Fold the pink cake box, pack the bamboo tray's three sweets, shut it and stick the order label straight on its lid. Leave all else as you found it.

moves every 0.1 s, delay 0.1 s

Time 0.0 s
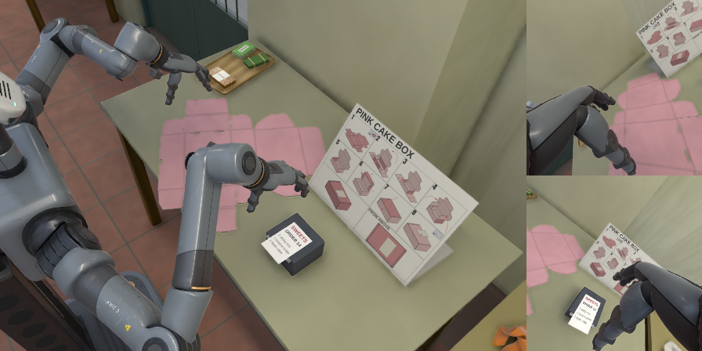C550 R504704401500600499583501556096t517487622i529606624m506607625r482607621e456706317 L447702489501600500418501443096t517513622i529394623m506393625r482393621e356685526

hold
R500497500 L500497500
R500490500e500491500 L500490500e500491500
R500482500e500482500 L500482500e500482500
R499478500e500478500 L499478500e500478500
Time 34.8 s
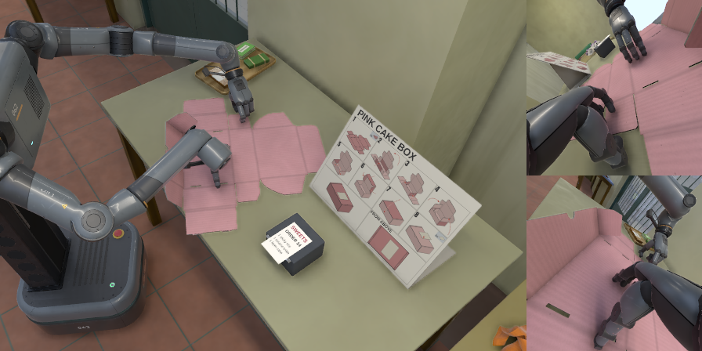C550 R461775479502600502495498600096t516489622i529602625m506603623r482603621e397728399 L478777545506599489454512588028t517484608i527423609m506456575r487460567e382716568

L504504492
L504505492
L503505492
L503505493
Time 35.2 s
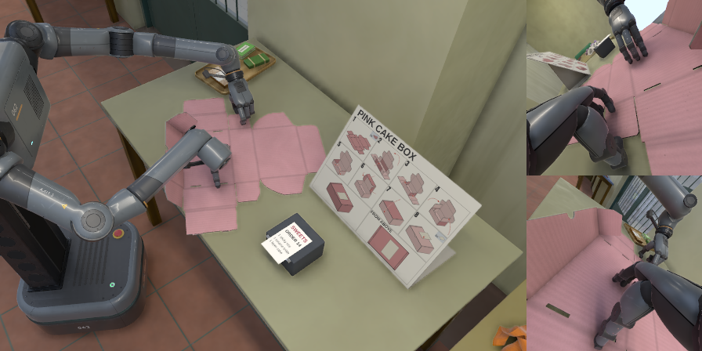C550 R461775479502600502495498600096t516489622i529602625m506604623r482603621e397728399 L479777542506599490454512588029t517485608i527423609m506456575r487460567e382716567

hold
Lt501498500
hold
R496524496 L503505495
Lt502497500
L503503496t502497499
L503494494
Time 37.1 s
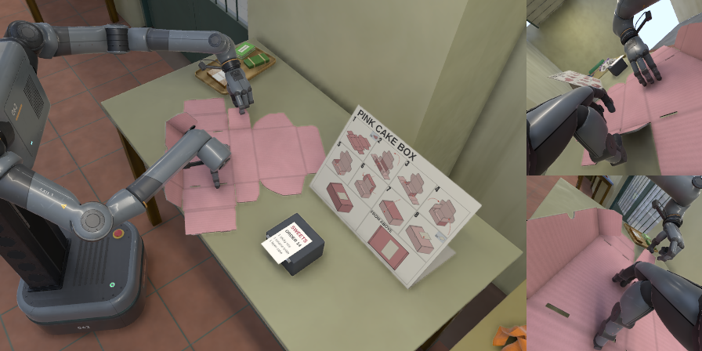C550 R461775479502600502495498600096t516489622i529602625m506603623r482603621e396728399 L479763538514596475456529585025t518481606i527423609m506456575r487460567e378717572

L501523510506500503500e504497498
L502523509506500503500t501502501
L502522508505500503500
L502514505503500502500t498500500
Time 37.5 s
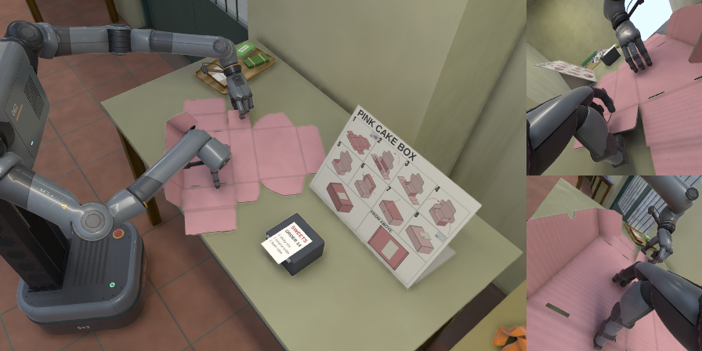C550 R461775479502600502495498600096t516489622i529602625m506603623r482603621e396728399 L478772543509598483455519587028t519485608i527423609m506456575r487460567e380716570

L503507503
L503503501
hold
hold
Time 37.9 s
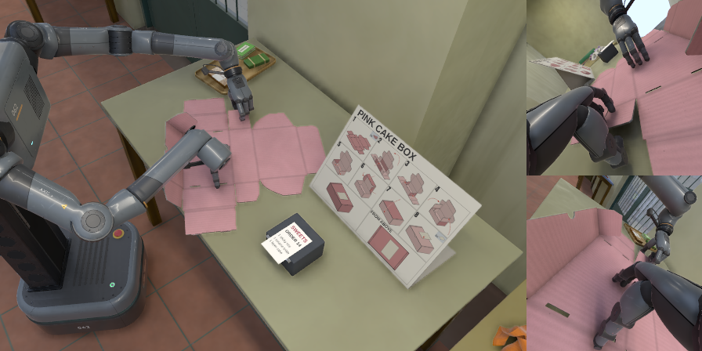C550 R461775479502600502495498600096t516489622i529602625m506603623r482603621e396728399 L478774544509598485455517588028t518484608i527423609m506456575r487460567e380716569

hold
L503503500
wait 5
L502504500
hold
hold
hold
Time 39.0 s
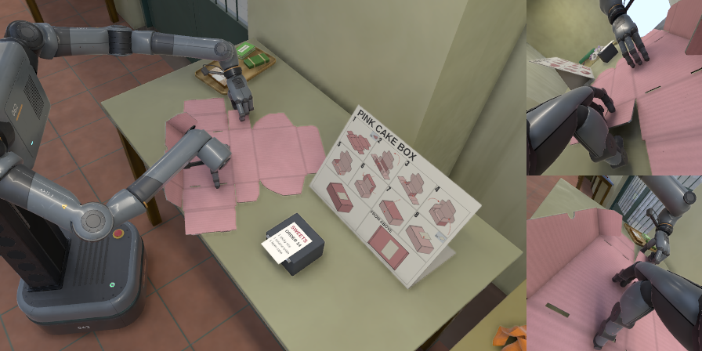C550 R461775479502600502495498600096t516489622i529602625m506603623r482603621e396728399 L478774543509598485455517588028t517484608i527423609m506456575r487460567e380716569

L504503491
L505503482
L505499480497500499500
L504493484493500497500
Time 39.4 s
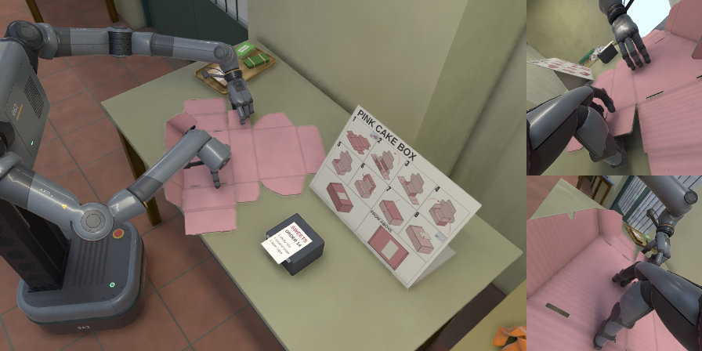C550 R461775479502600502495498600096t516489622i529602625m506603623r482603621e396728399 L479774538509598484455518588028t517484608i527423609m506456575r487460567e381717568

L503485486489500495500
L504480486487500494500
L505480480488500494500
L505484474491500496500t500500499
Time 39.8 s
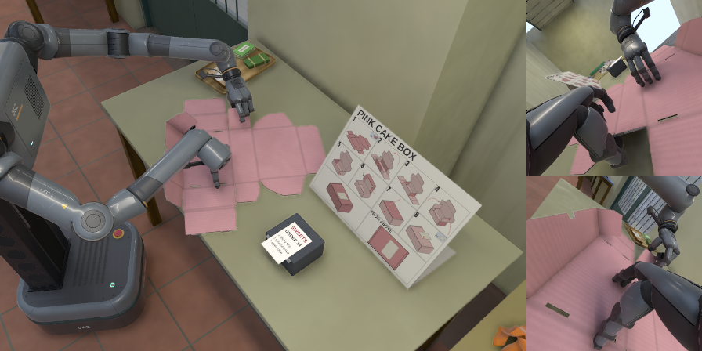C550 R461775479502600502495498600096t517489622i529602625m506603623r482603621e396728399 L480766531517594469457535583028t517484608i527423609m506456575r487460567e378719570

L506492469495500498500
L507501467499500500500e506500492
L507511467503500502500
L507518470506500504500
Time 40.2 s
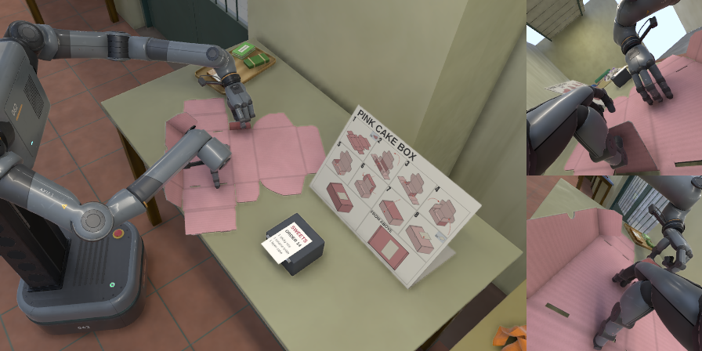C550 R461775479502600502495498600096t517489622i529602625m506603623r482603621e396728399 L481762519520591463459541581028t517484608i527423609m506456575r487460567e378721569

L506527474509500505500
L506529481510500505500
L504511495503500502500
L502487509495500497500
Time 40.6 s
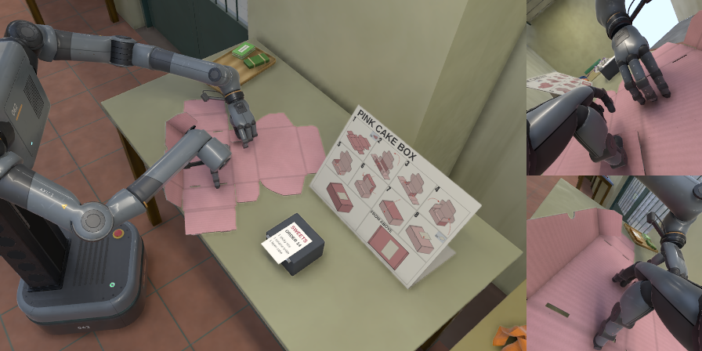C550 R461775479502600502495498600096t517489622i529602625m506603623r482603621e396728399 L482772507513596475457528586028t517484607i527423609m506456575r487460567e384721561

L500480519492500496500
L499482522492500497500
L499487523494500498500t500501500
L500491524496500498500
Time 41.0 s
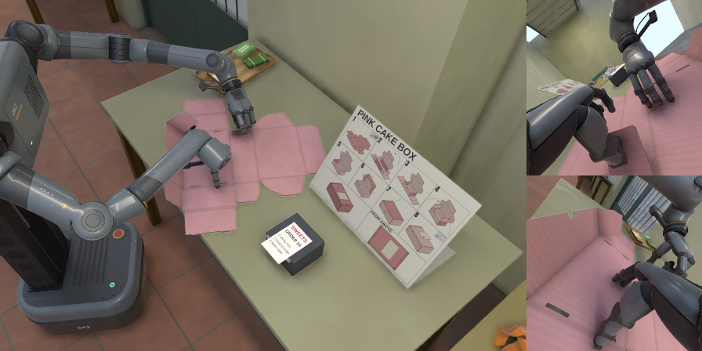C550 R461775479502600502495498600096t517489622i529602625m506603623r482603621e396728399 L481763515519592465458539582028t517484607i527423609m506456575r487460567e380721566

L500495526e493495512
L498496528500501501500
L494487529506502504500
L490479526510503506500
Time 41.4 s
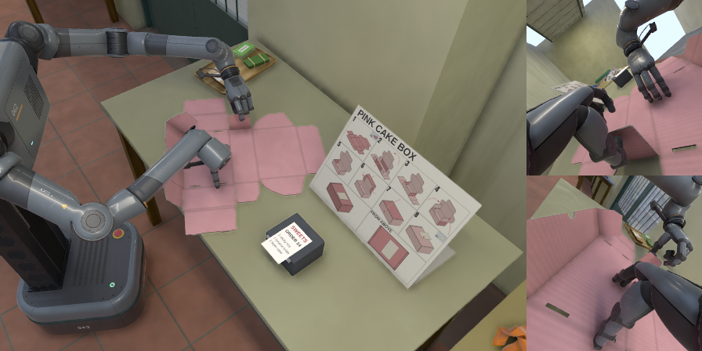C550 R461775479502600502495498600096t517489622i529602625m506603623r482603621e396728399 L479759526519592464459540582029t517485608i527423609m506456575r487460567e377720571

L494484516508502505500
hold
hold
L503503500
